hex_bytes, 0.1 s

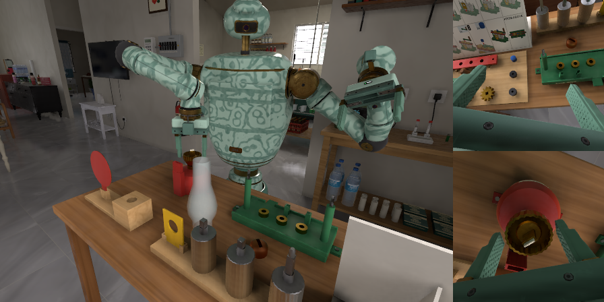R -108 271 702, 1 100 0, 100 -1 -8, 71. L 342 112 540, -36 64 -68, -64 36 68, 110. Base. Camera 1196, 1 35 94, 100 -2 0

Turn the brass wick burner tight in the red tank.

7FC8028047FE7FD9937A4800800800800800800000800800800
